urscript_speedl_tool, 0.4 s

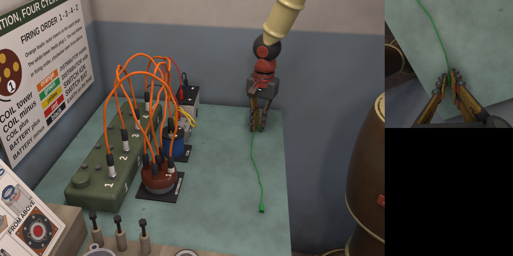R 218 652 994, 1 100 2, -87 0 50, 12. Base. Camera 1471, 0 55 83, 100 0 0

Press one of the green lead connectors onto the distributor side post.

speedl(in_tool([0.005, 0.001, -0.027, 0.01, 0.02, 0.02]), a=5)
rq_move(241)
set_base([0.000, 0.000, 0.000])
